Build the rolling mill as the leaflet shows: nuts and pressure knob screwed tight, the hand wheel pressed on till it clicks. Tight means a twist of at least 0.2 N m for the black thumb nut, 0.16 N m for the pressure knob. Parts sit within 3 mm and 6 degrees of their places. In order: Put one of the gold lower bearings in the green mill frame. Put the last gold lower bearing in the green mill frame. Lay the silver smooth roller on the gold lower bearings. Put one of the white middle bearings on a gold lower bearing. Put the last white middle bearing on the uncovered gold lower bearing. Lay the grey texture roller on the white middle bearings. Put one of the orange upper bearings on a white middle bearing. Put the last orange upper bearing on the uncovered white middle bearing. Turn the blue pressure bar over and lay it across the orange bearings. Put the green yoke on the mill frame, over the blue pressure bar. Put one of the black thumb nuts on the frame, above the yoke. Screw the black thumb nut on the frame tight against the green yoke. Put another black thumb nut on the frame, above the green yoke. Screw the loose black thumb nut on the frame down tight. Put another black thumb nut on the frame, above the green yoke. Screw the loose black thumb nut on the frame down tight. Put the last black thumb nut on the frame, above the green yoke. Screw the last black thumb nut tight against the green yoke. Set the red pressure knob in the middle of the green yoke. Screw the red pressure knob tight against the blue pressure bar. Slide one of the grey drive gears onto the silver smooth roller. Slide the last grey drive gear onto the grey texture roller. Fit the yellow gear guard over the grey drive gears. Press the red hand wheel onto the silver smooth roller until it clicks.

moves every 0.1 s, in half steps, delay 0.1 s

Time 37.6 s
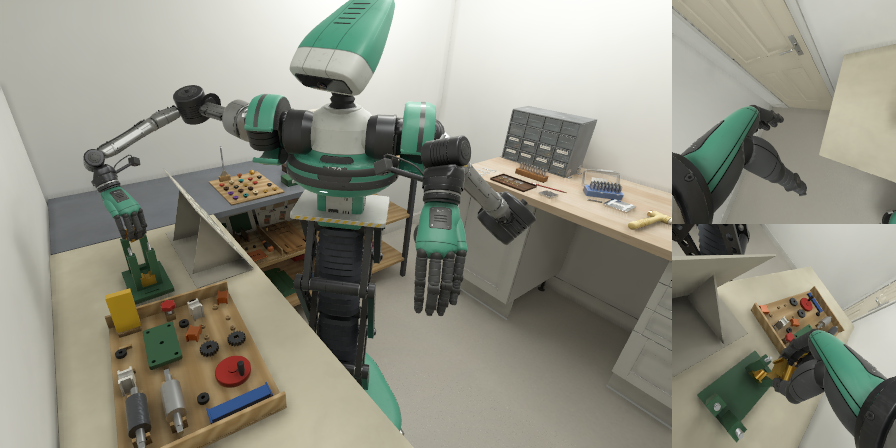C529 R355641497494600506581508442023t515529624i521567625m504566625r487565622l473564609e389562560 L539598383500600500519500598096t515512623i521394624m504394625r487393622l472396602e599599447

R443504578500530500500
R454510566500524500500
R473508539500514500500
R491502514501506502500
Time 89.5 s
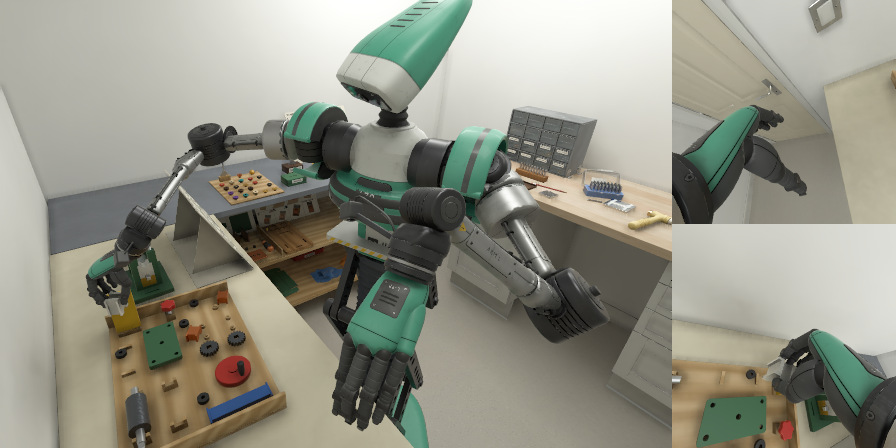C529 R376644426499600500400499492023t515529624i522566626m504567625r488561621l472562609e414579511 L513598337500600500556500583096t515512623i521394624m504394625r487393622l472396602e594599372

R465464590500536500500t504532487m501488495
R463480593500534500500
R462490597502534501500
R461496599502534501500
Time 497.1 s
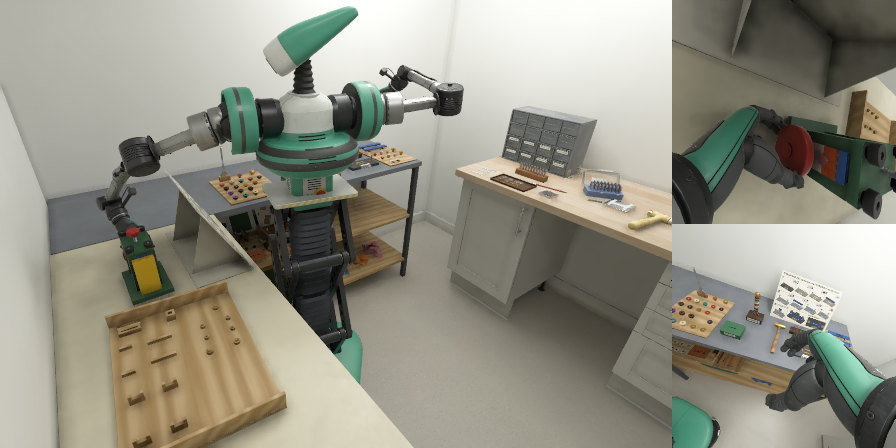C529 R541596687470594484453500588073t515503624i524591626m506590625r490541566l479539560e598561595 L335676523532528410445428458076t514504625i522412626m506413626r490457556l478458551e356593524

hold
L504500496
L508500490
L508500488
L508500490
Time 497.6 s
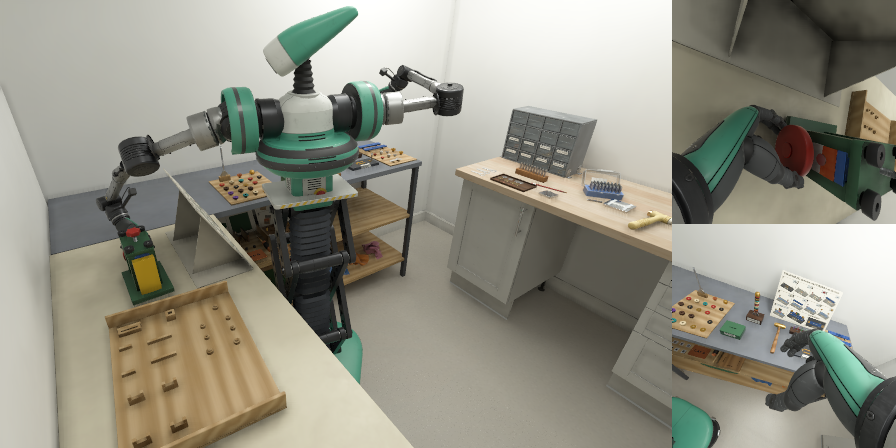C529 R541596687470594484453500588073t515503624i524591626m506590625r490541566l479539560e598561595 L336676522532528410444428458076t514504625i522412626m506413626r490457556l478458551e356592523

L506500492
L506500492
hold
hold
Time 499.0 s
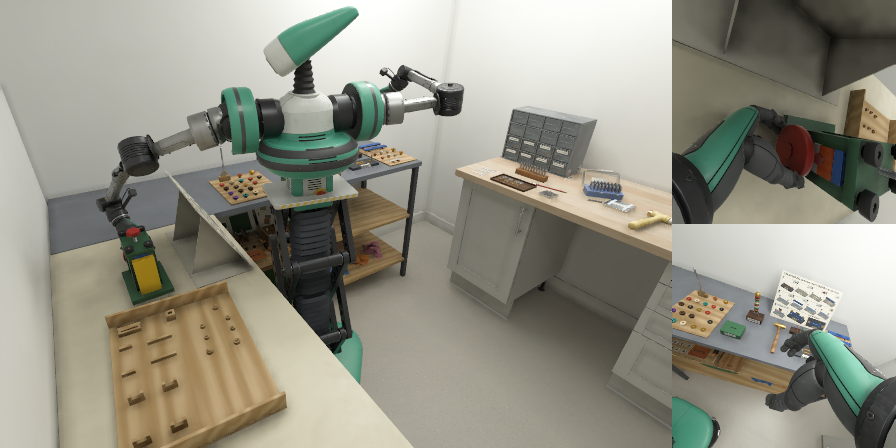C529 R541596686470594484453500588073t515503624i524591626m506590625r490541566l479539560e598561596 L337676521532528409444428458076t515504625i524412626m506413626r490457556l478458551e356592522

hold
Lt502474502i499513500m500513498
Lt501491501i500505500m500505499
Lt500501500i500499500m500499500
Lt500501500i500499500m500499500
Lt500501500i500498500m500498500
Lt500501500i500498500m500497500
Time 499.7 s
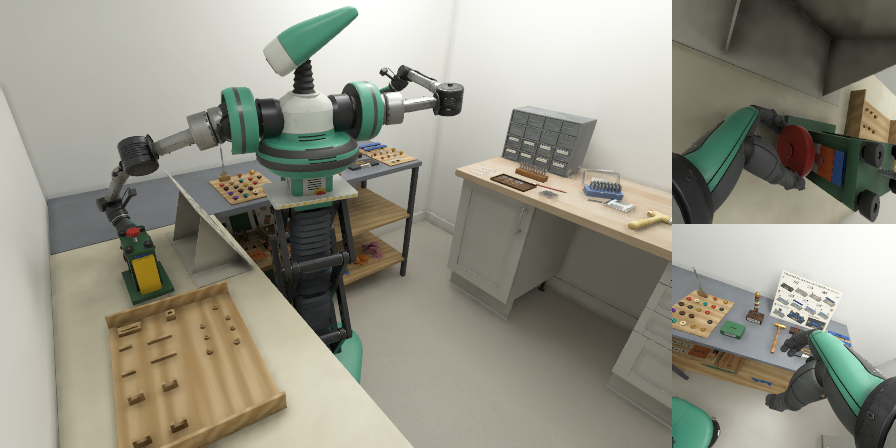C529 R541596686470594484453500588073t515503624i524591626m506590625r490541566l479539560e598561595 L337676522532528410444428458080t515507624i524411626m506412626r490457556l478458551e356592522

Lt500505499i500493500m500493500r500501501l500501501
Li500491500m500485500r500501502l501503503
Li500492500r500502506l501503504
Li500494499m500492499r500501504l501501505
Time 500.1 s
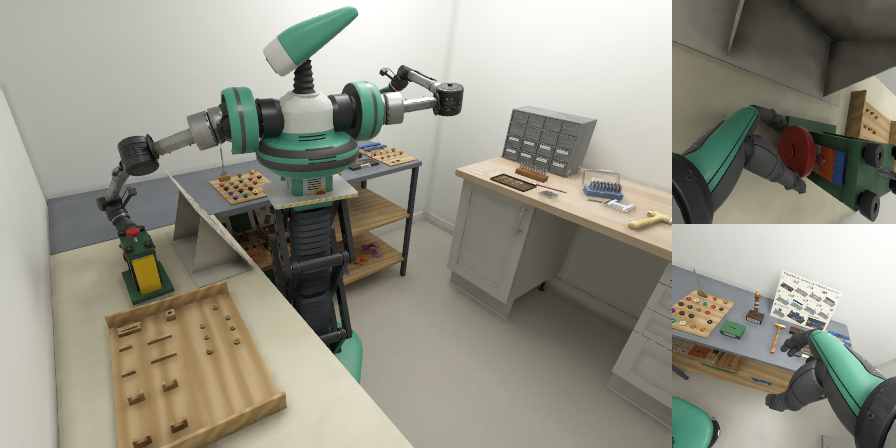C529 R541596687470594484453500588073t515503624i524591626m506590625r490541566l479539560e598561596 L336676522532529410445428458092t515511624i524403626m506404626r490458557l478459552e356592523

Li500496499
L498492506t500499500r500502503l501500502
L494484512r500502503l500500502
L489470522r500501503
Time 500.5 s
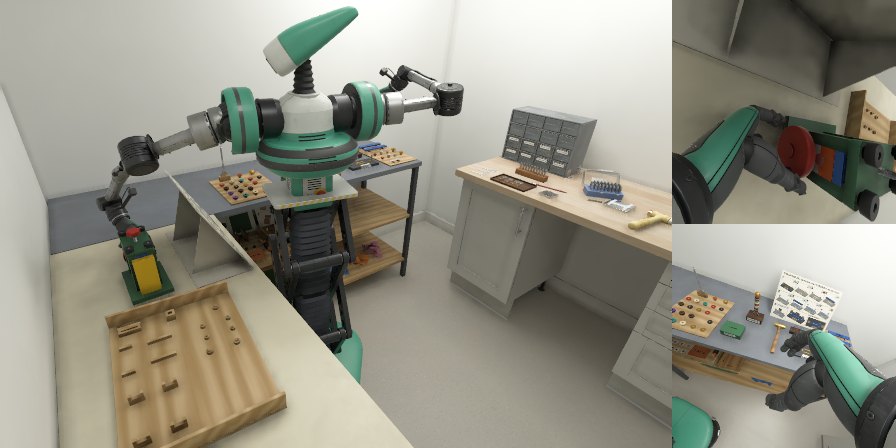C529 R541596687470594484453500588073t515503624i524591626m506590625r490541566l479539560e598561596 L336676522532528410444428458096t515511623i524396625m506396625r490460562l478461557e356592522

L485458530l500500502
L479442541r500499501
L477436547r500499501
L483454534r500499501l501500501
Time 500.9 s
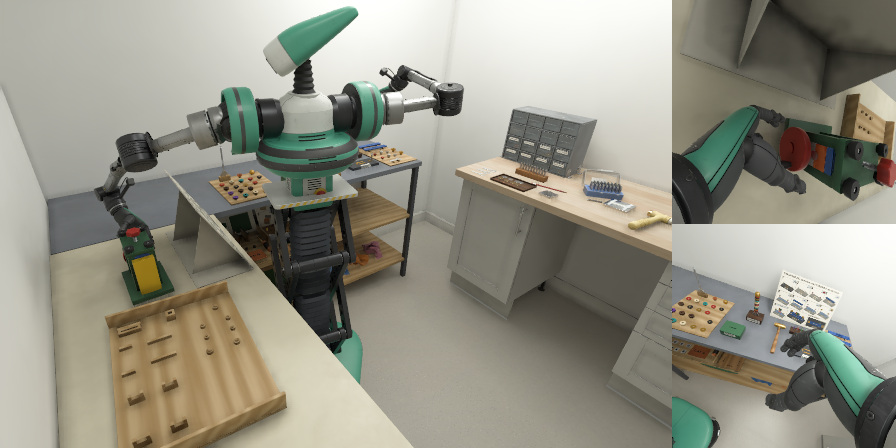C529 R541596687470594484453500588073t515503624i524591626m506590625r490541566l479539560e598561596 L333667528532529410445428458096t515510623i524396625m506396625r490461565l478461559e355589523

hold
Lr500500501
hold
hold
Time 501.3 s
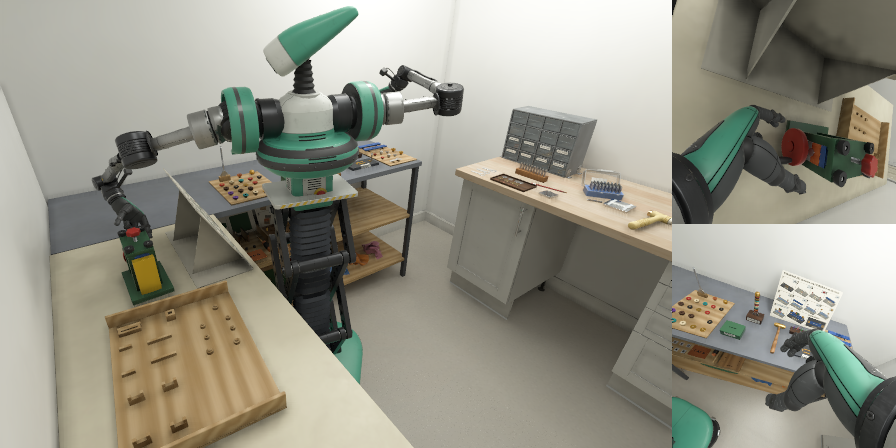C529 R541596687470594484453500588073t515503624i524591626m506590625r490541566l479539560e598561596 L331662533532529410445428458096t515510623i524396625m506396625r490460566l479461560e355588524

hold
L490472516
L479444529502500500500
L481422528508500504500
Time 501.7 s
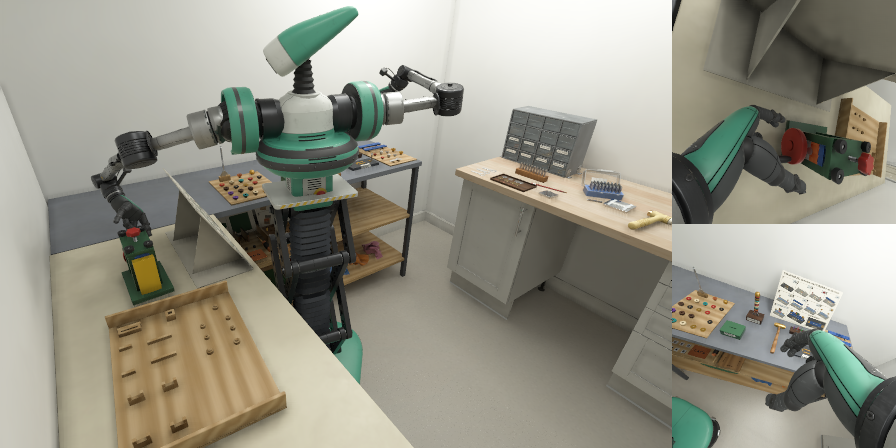C529 R541596687470594484453500588073t515503624i524591626m506590625r490541566l479539560e598561596 L330658535532529410445428457096t515510623i524396625m506396625r490460566l479461560e355588525

L494412514512500508500
L504394500516500512500
L510380494520500515500
L512374492522498515500e527378443
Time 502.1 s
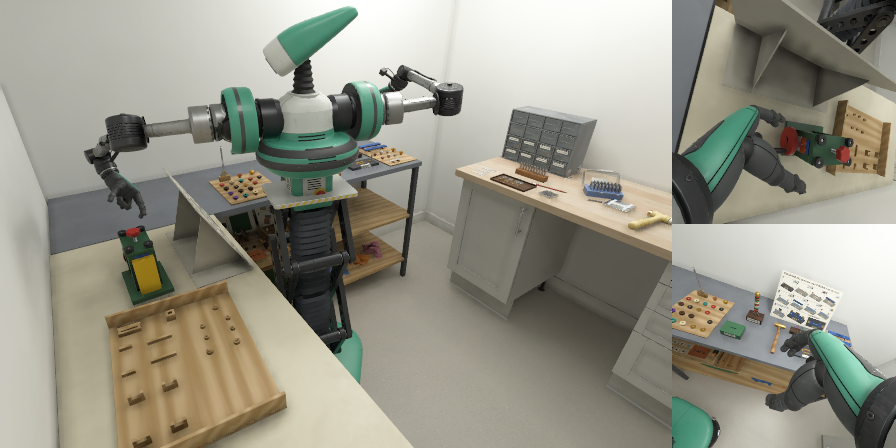C529 R541596687470594484453500588073t515503624i524591626m506590625r490541566l479539560e598561596 L328639538529539413449429451096t515510623i524396625m506396625r490460566l479461560e354574519

L512374494522498515500
L512380494522498515500
L510390494518498512500
L506432496512498506500
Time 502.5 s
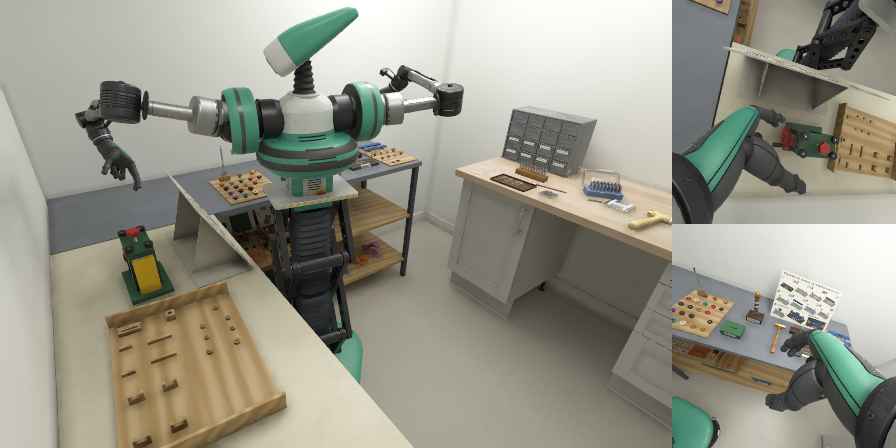C529 R542596687470594484453500588073t515503624i524591626m506590625r490541566l479539560e598562596 L331614537524555420457432440096t515510623i524396625m506396625r490460566l479461560e361551507

L502474498
hold
L498500500
hold
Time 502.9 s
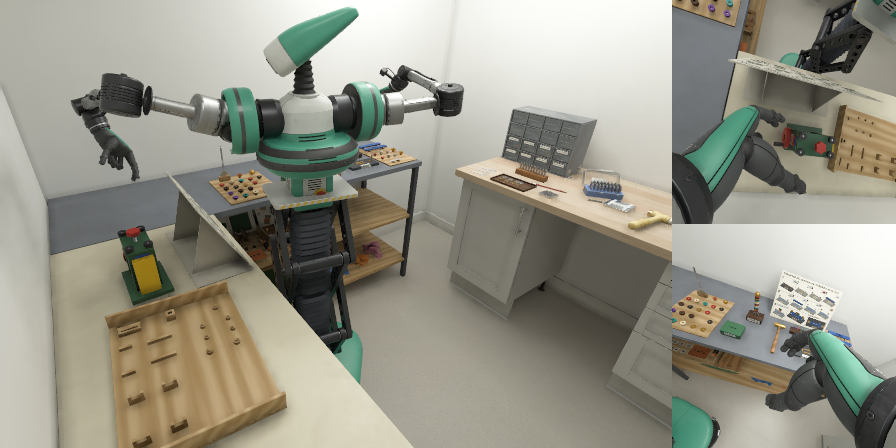C529 R541596687470594484453500588073t515503624i524591626m506590625r490541566l479539560e598562596 L331608536523559422459434438096t515510623i524396625m506396625r490460566l479461560e365546504

hold
hold
hold
hold
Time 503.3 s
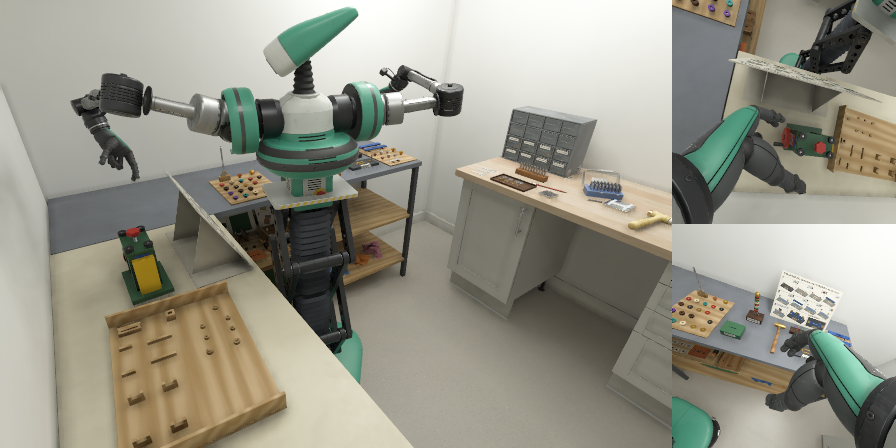C529 R541596687470594484453500588073t515503624i524591626m506590625r490541566l479539560e598562596 L331608536524558422459434438096t515510623i524396625m506396625r490460566l479461560e365546504

hold
hold
hold
hold
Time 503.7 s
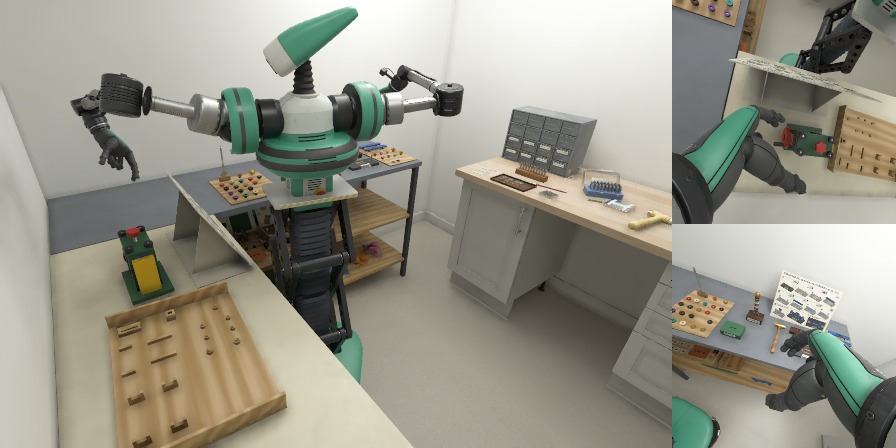C529 R541596687470594484453500588073t515503624i524591626m506590625r490541566l479539560e598562596 L331608536524558422458434438096t515510623i524396625m506396625r490460566l479461560e365546504

hold
hold
hold
hold
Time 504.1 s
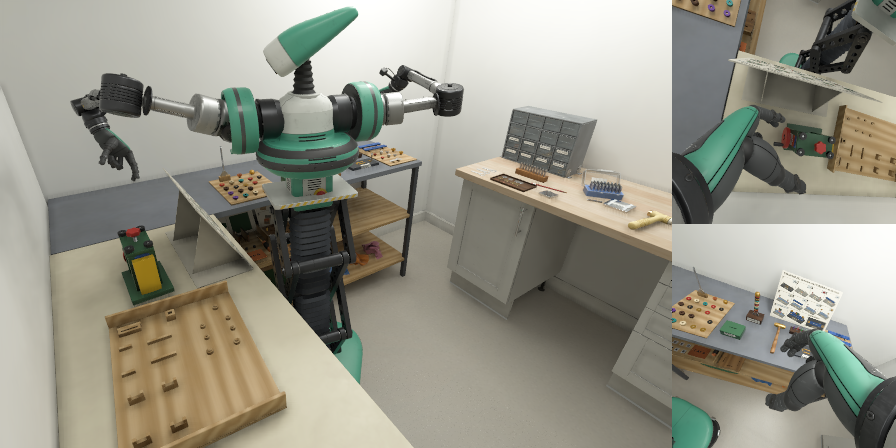C529 R541596687470594484453500588073t515503624i524591626m506590625r490541566l479539560e598562596 L331608536524558422458434438096t515510623i524396625m506396625r490460566l479461560e365546504

done
